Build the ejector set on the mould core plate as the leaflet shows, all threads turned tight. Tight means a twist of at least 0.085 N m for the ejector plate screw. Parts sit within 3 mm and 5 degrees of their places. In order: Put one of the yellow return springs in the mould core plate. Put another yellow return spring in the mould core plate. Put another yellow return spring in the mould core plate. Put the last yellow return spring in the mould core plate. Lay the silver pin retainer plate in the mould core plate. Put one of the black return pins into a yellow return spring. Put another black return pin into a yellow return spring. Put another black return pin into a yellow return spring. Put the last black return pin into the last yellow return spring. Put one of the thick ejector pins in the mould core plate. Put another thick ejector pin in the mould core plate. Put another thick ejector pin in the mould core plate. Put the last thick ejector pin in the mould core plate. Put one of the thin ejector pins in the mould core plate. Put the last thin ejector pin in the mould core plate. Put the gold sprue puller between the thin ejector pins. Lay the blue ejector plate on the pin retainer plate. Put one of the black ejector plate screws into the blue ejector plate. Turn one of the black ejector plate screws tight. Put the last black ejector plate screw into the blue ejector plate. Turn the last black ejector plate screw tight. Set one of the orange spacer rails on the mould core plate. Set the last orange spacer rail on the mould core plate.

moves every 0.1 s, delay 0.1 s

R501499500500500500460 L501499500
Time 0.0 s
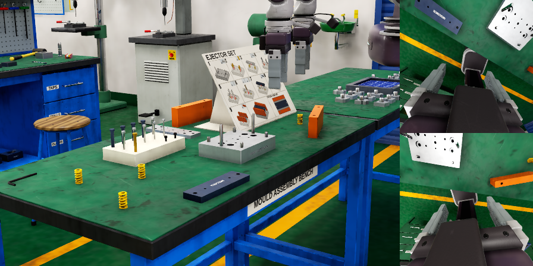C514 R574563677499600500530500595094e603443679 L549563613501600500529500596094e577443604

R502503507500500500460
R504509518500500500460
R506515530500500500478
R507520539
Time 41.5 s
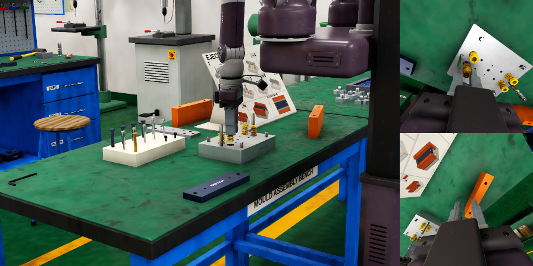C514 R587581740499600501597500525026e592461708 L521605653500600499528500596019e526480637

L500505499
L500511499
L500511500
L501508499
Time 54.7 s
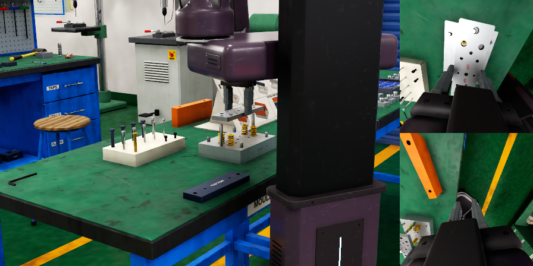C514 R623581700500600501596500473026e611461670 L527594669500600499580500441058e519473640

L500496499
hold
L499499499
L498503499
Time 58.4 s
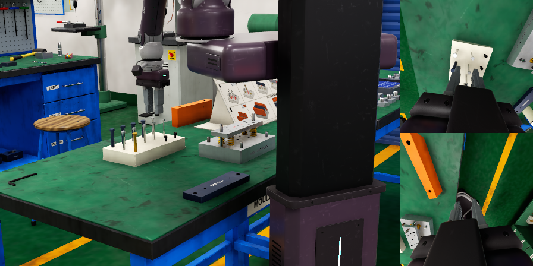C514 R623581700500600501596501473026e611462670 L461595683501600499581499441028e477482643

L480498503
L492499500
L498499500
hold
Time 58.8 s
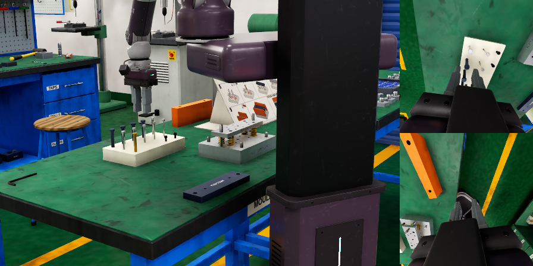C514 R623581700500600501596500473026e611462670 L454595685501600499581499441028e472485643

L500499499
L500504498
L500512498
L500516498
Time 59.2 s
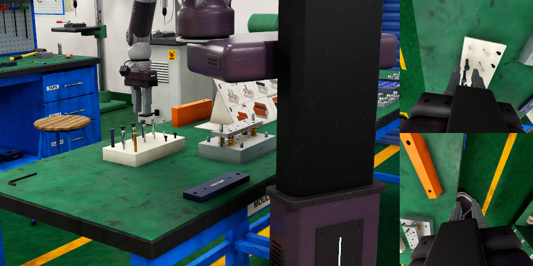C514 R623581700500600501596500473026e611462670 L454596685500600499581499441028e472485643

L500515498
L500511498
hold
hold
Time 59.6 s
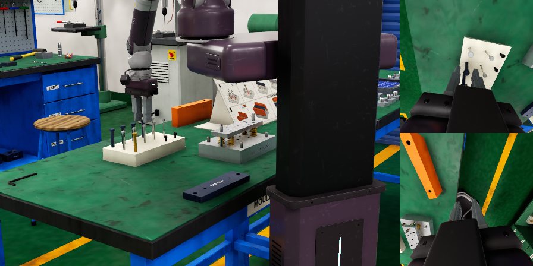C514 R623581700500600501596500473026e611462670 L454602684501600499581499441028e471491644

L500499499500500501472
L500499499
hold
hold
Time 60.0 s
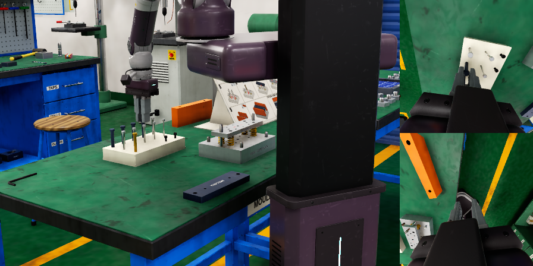C514 R623581700500600501596500473026e611462670 L454602684500600499581500441014e472491644

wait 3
L500486499
L500472499
L500459498
L502453498
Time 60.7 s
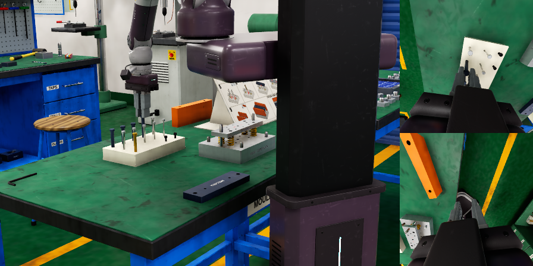C514 R623581700500600501596500473026e611462670 L454596685500600499581500441014e472486643

L511457498
L523468498500501499500
L536481499500503499500
L547491499499503500500
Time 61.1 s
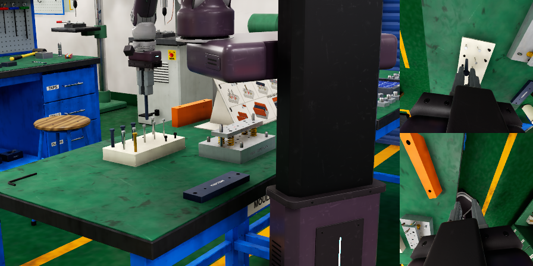C514 R623581700500600501596500473026e611462670 L459579684499600500580501440014e477471639

L552495498499503500500
L553496498500504499500
L553497499500504499500
L552497499500503499500
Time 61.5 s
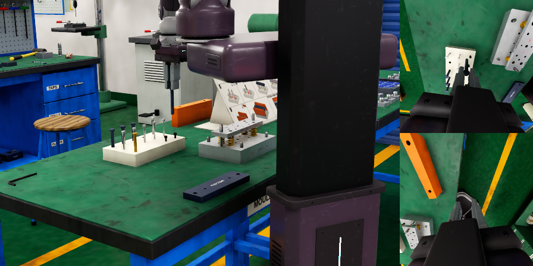C514 R623581700500600501596500473026e611462670 L480577684499600500577501436014e489466640

L552497498500503499500
L553497498500503499500
L553497498500503499500
L553497498500504499500
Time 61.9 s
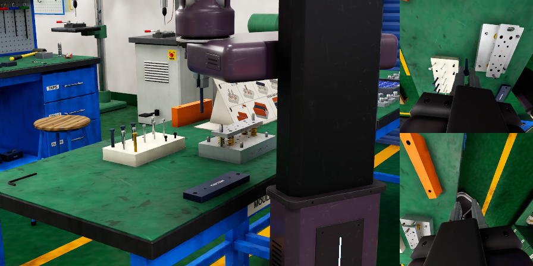C514 R623581700500600501596500473026e611462670 L503576684499600500574501433014e503464640

L552497499500504499500
L550497499500503499500
L540498498500502499500
L528498498500502499500
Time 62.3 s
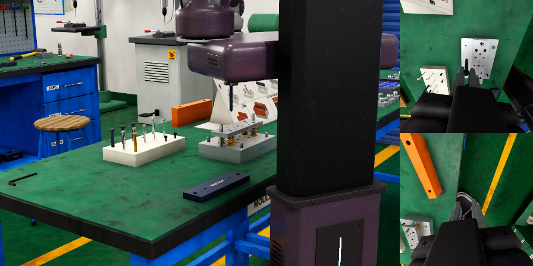C514 R623581700500600501596500473026e611462670 L525575684499600499570501429014e516465639

L514498498
L504499499
hold
hold
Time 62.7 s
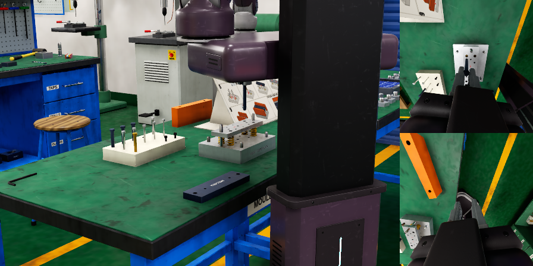C514 R623581700500600501596500473026e611461670 L533575684499600499569500428014e520466639

L500509498
L500518498501500500500
L499518499
L499513499
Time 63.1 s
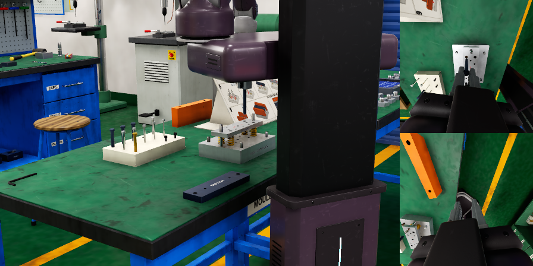C514 R623581700500600501596501473026e611462670 L533579684499600499569500428014e520469640

L499509498501500500500
L500507499
L500511499
L500515499
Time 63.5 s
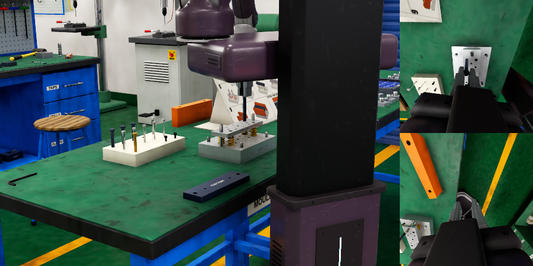C514 R623581700500600501596500473026e611461670 L533584684499600500569501428014e521472641

L499518499
L499518499
L499514499
L499511499
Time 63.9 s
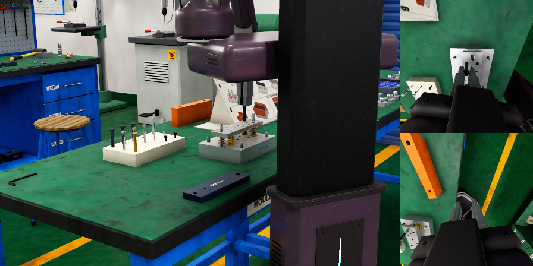C514 R623581700500600501596501473026e611461670 L533592684499600500569501428014e521478643

L499515498
L500520498
L500519498
L500514499
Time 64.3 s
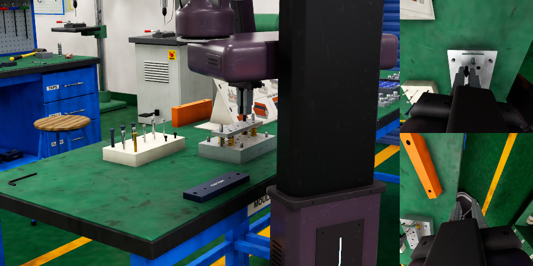C514 R623581700500600501596501473026e611461670 L533599684499600500569501428014e522484645

L499507499
hold
hold
hold
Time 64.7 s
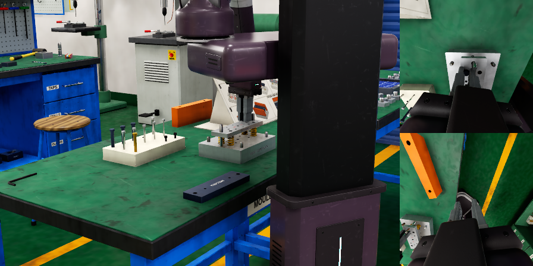C514 R623581700500600501596501473026e611461670 L533603684499600500569501428014e522488646

hold
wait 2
L499499498500500500510
L499499498500500500506
hold
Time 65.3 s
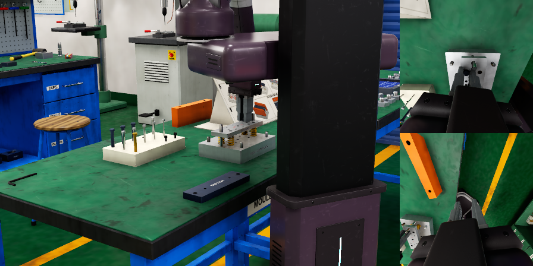C514 R623581700500600501596500473026e611461670 L533603684499600500569500428024e522488646

hold
L499493499
L499482499
L495479498500498500508
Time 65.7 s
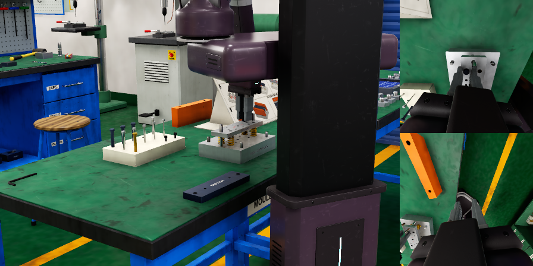C514 R623581700500600501596500473026e611461670 L532601684499600500569501428020e522487646

L488484497500495500500
L475491497500490500500
L461496495500484500500
L452499494500481500500
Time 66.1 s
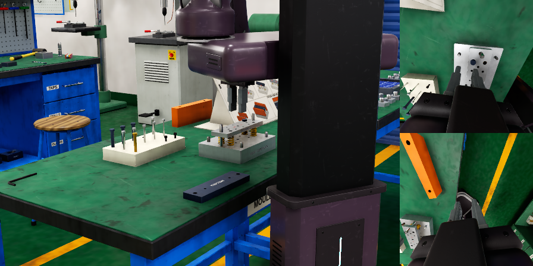C514 R623581700500600501596501473026e611461670 L525595684499600501577501436028e518480645

L449500493500480500500
L449499493500479500500
L449499493499479500500
L449499493499479500500
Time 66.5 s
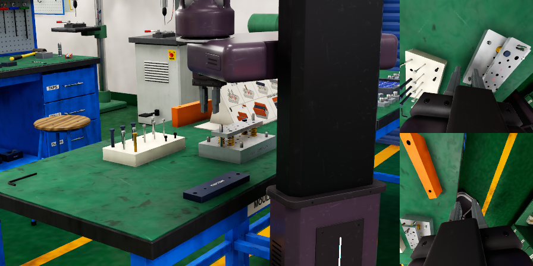C514 R623581700500600501596501473026e611462670 L503595681500600500592500462028e504478645

L448500493500478501500
L448499494500479501500
L448499493500479501500
L448499493500479500500
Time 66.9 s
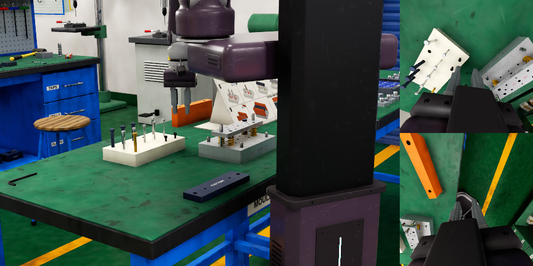C514 R623581700500600501596501473026e611462670 L481595679500600500600500492028e490478644

L448499494500479500500
L449499494500479501500
L449500493500479501500
L456499494500482501500
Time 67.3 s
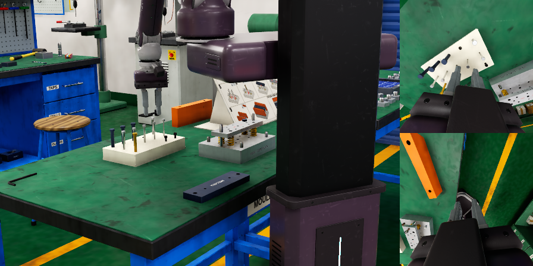C514 R623581700500600501596501473026e611462670 L460595676501600500597499524028e476479641

L466499496500486501500
L479499497500491500500
hold
hold
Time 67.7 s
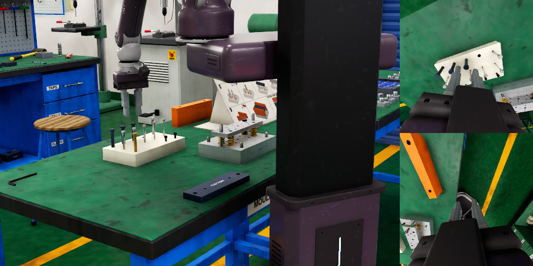C514 R623581700500600501596500473026e611462670 L447595675501600500591499541028e467482638

hold
hold
hold
L500500499
hold
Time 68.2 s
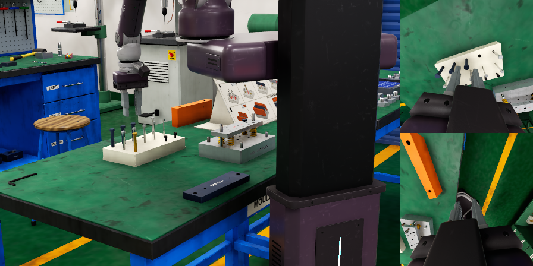C514 R623581700500600501596500473026e611462670 L447595675501600500591500541028e467482638

hold
hold
L500507498
L501514498500500501500
L500516498
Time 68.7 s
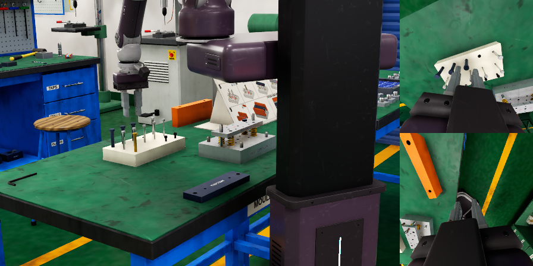C514 R623581700500600501596500473026e611462670 L447596675501600499591500541028e467483638

L500513499
hold
L500501499
hold
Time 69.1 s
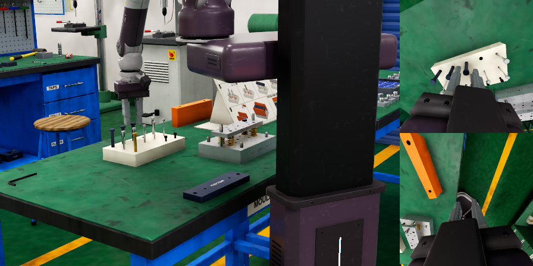C514 R623581700500600501596500473026e611462670 L448602675500600499591500541028e467487640

L500499498500500500472
hold
hold
hold
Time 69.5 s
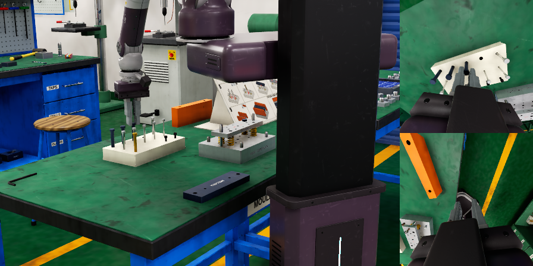C514 R623581700500600501596500473026e611462670 L448602675500600499591500541014e467487640

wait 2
L499486499
L499471499
L500457499
L502450498
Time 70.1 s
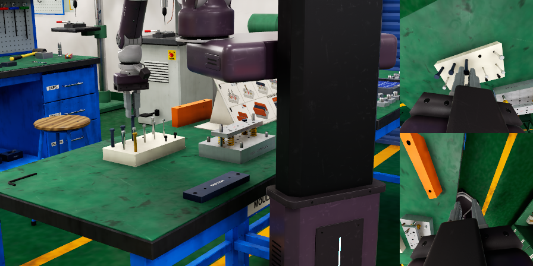C514 R623581700500600501596500473026e611462670 L448594675500600500591500541014e467482638

L510451499
L519458500
L533473501
L546487501
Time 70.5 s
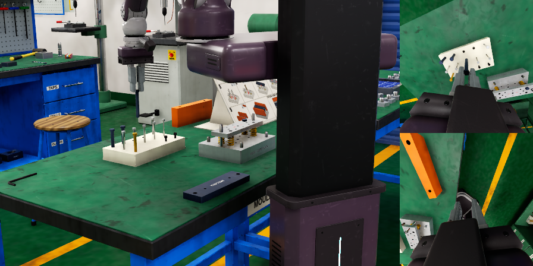C514 R623581700500600501596500473026e611462670 L453575675499600500591501541014e472466634

L553495502
L555498502
L555500501
L555501501
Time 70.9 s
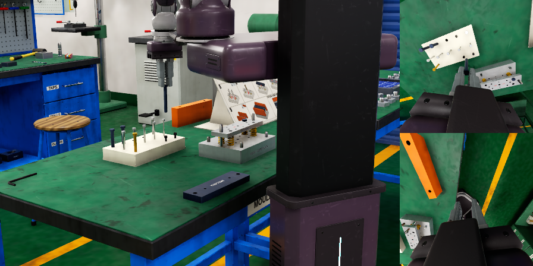C514 R623581700500600501596500473026e611462670 L476573676499600499591502541014e485461635

L555501501
L555500501
L555500502
L554500502
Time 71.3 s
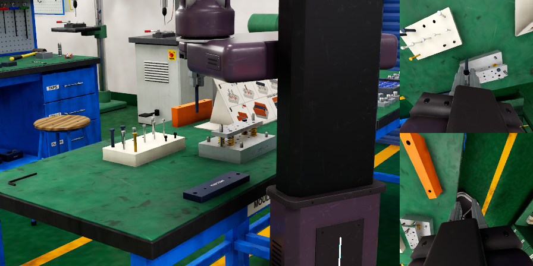C514 R623581700500600501596500473026e611462670 L499574677499600499591502541014e499460636

L554500501
L555500501
L555500501
L552501501
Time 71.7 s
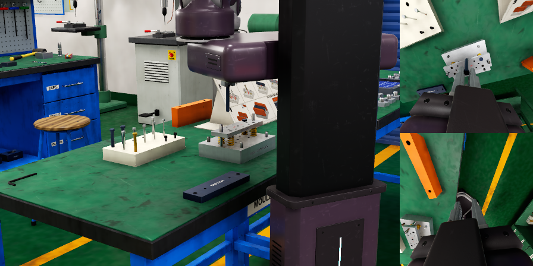C514 R623581700500600501596500473026e611462670 L523574679498600499591502541014e513462636

L542500501
L530500500
L516499499
hold
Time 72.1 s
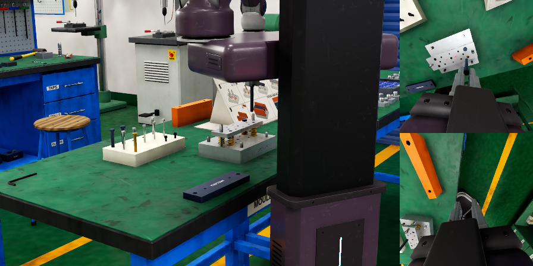C514 R623581700500600501596501473026e611461670 L539575679499600499591502541014e523465636

L500499499
hold
L500501499
L500508498501500500500
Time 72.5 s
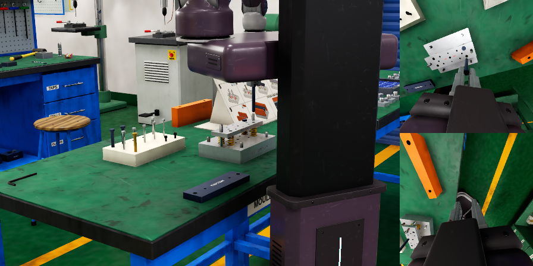C514 R623581700500600501596500473026e611461670 L539575679499600499591501541014e524465636

L499516498
L499517498501500500500
L499513498
L500509498
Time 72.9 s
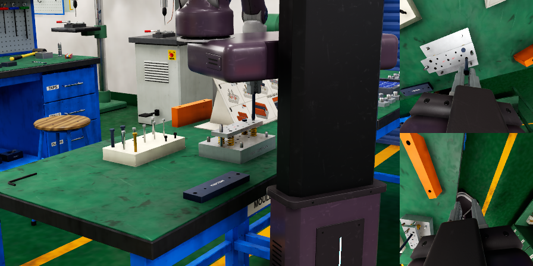C514 R623581700500600501596500473026e611462670 L539581679499600500591501541014e525469638

L500508498
L499510499
L499514499
L499518499
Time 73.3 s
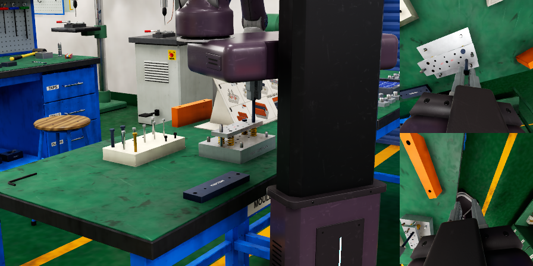C514 R623581700500600501596501473026e611461670 L539586679499600500591501541014e525472639

L500518499
L500514499
L499511499
L499515498
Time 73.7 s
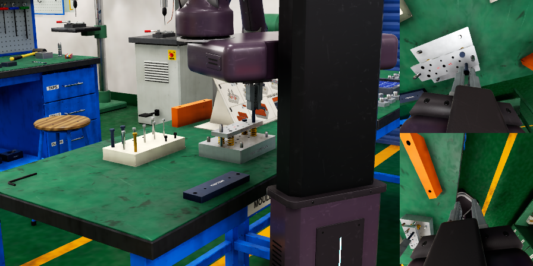C514 R623581700500600501596500473026e611461670 L539593679499600500591501541014e526478641

L500520498
L500519498
L499514498
L500507498501500499500
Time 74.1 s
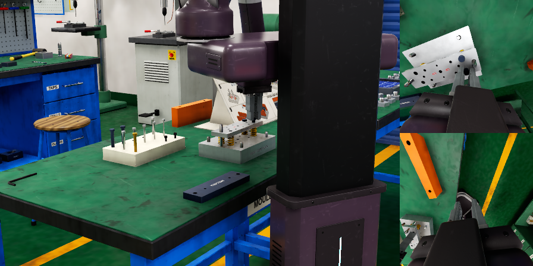C514 R623581700500600501596500473026e611461670 L539601679499600500591501541014e527485643

hold
hold
hold
L499499498500500500510
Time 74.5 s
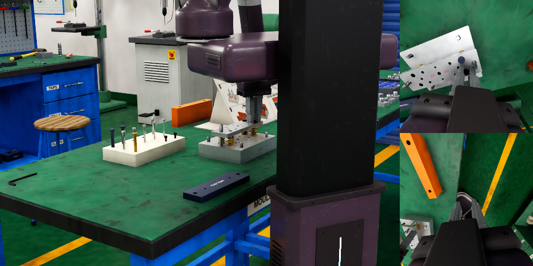C514 R623581700500600501596500473026e611461670 L539603679499600501591500541014e527486643

L499499498500500500506
hold
L500499499
L500497499
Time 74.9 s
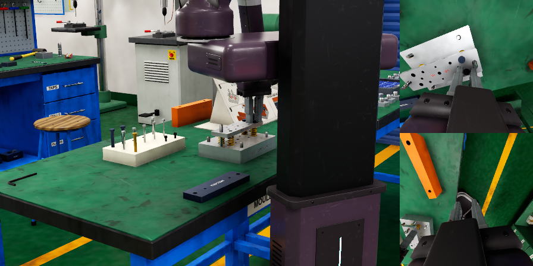C514 R623581700500600501596501473026e611461670 L539603679499600501591500541020e527486643

L500486499
L498475499500500500508
L492473498
L483478496
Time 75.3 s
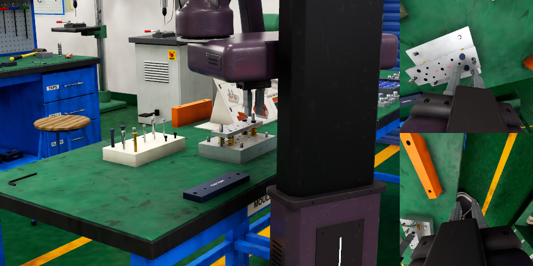C514 R623581700500600501596501473026e611461670 L539596679499600501591500541028e526481642

L469488495
L457497494499500500500
L450501492
L448501492
